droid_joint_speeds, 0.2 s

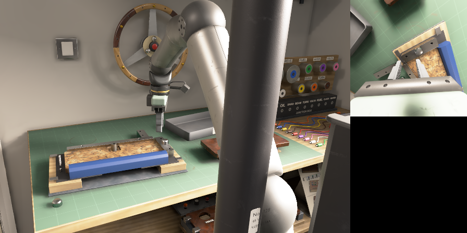R joints -1 33 -10 85 6 62 110, 611 -54 959, 1 0 -100, -87 49 -1, 39. Torso joints 467. Base. Camera -284 346 1333, 84 -43 -32, -45 -89 2

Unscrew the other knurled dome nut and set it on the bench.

[-0.33, -0.25, -0.46, 0.56, 0.23, -0.26, 1.69, 0.64, 0.000, 0.000, 0.000, 0.00]
